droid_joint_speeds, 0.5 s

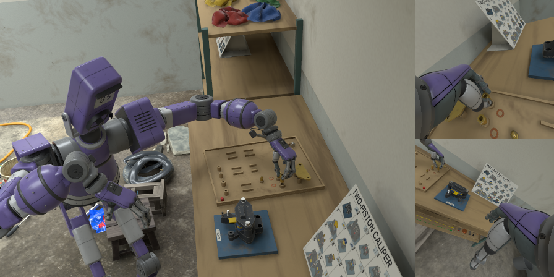R joints 130 42 -65 111 -88 81 -156, 481 -54 1089, 0 1 -100, 67 74 1, 96, tips 15 -12 123, 21 106 124, 4 106 125, -13 107 122. L joints -19 71 59 87 93 -56 -4, 419 590 886, 10 -19 -98, -96 -26 -5, 10, tips 16 -34 124, 24 -57 125, 6 -61 125, -10 -40 59. Torso joints 344. Base. Camera 1479 -371 2014, -71 43 -55, 56 83 -7

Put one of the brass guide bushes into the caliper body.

[0.00, 0.00, 0.00, 0.00, 0.00, 0.00, 0.00, 0.00, 0.000, 0.000, 0.000, 0.000, 0.000, 0.000, 0.000, 0.000, 0.000, 0.000, 0.000, 0.000, 0.01, 0.05, -0.03, 0.04, 0.01, -0.01, 0.01, 1.00, 0.000, 0.000, 0.000, 0.000, 0.000, 0.000, 0.000, 0.000, 0.000, 0.000, -0.003, -0.003, 0.000, 0.000, 0.000, 0.000]
